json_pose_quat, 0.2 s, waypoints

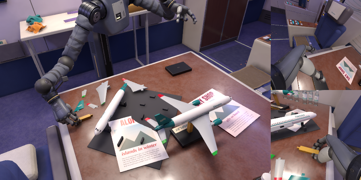R 297 -689 744, 27 35 -90, 79 -61 0, 12, tips 15 34 124, 24 59 126, 6 61 125, -10 40 61, -21 39 55. L 549 88 996, 52 -62 -58, -67 -72 17, 96, tips 15 12 123, 23 -106 124, 6 -106 125, -10 -40 67, -22 -39 60. Base. Camera 922 -1096 1444, -43 65 -62, 86 51 -7
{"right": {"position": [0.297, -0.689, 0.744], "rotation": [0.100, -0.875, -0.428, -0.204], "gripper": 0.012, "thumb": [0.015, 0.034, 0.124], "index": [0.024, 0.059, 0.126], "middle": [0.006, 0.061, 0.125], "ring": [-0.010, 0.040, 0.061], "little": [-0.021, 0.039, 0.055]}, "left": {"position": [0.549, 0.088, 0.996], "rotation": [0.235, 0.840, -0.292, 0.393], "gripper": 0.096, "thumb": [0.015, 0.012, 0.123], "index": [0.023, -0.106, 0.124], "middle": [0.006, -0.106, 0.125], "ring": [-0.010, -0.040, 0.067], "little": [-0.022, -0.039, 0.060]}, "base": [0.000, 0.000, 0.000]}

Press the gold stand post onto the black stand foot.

{"right": {"position": [0.297, -0.689, 0.761], "gripper": 0.000, "thumb": [0.017, 0.051, 0.118], "index": [0.022, 0.048, 0.122], "middle": [0.006, 0.054, 0.122], "ring": [-0.010, 0.040, 0.059], "little": [-0.021, 0.039, 0.053]}, "left": {"middle": [0.005, -0.106, 0.125], "little": [-0.021, -0.039, 0.060]}}
